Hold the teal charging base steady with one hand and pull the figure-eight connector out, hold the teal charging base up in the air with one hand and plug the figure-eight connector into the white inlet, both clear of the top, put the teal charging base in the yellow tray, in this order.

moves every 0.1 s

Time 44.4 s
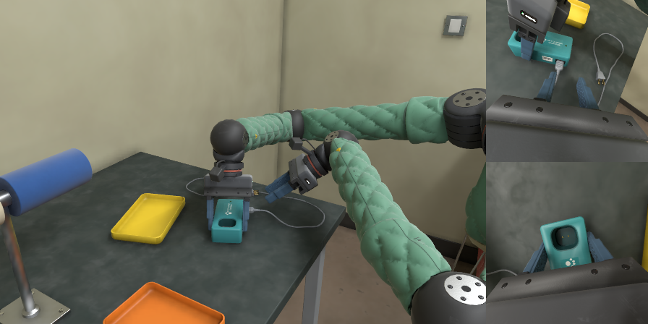C525 R493642450498595467400500507071e549619577 L518632473421562505507500600040e575605346

R502498499500500500490
R502498499500500500490
R501498499500500500490
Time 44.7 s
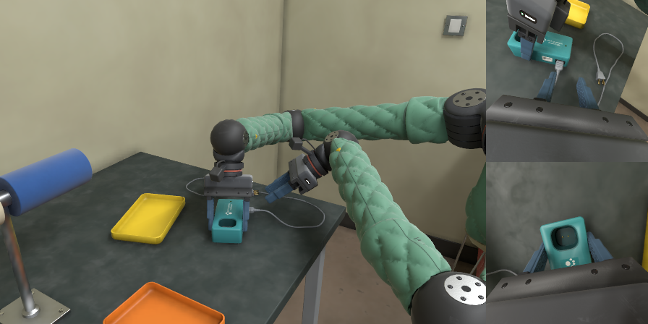C525 R493642449498595467400500507070e549619577 L518632473421562505507500600040e575605346

hold
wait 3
L498500497
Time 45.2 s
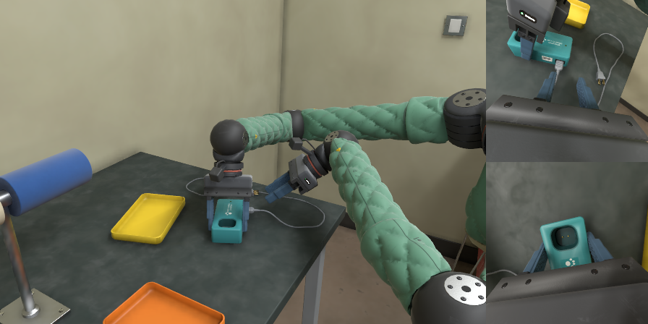C525 R493642449498595467400500507070e549619577 L518632473421562505507500600040e575605346

L493502494500500500497
L487505491
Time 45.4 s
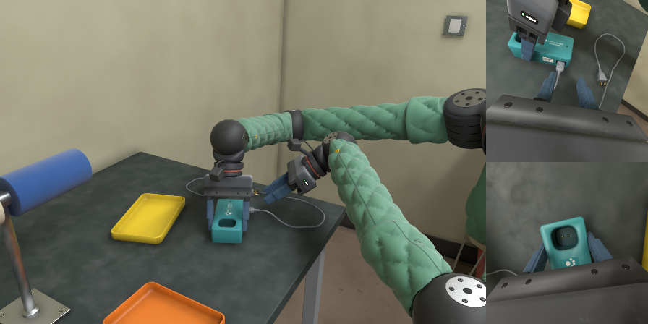C525 R493642449498595467400500507070e549619577 L516632472421562505507500600040e575606345

L483508490e503505495
L482510491501499500497e502505498
